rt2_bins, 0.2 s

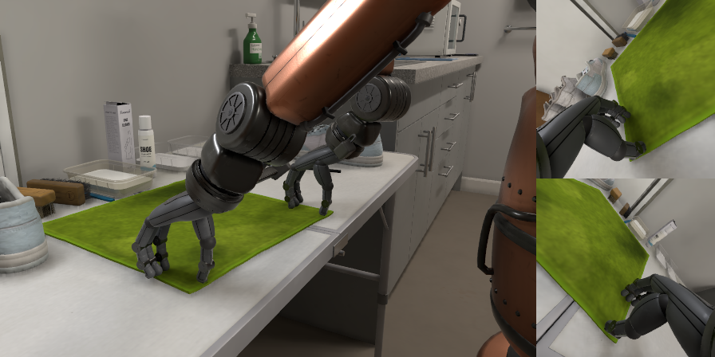R 369 -312 13, 3 -1 -100, 62 -78 2, 45, tips 12 10 104, 18 68 105, 3 68 105, -10 69 102. L 598 -135 14, 2 -2 -100, -77 63 -3, 44, tips 12 -11 104, 18 -68 106, 3 -68 105, -10 -69 102. Camera 640 385 275, -27 -92 -28, -96 28 0

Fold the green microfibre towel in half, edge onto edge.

0 128 128 131 128 128 128 174 127 128 128 128 128 128 128 128 128 128 128 128 128 129 130 128 128 128 145 128 128 128 128 128 128 128 128 128 128 128 128
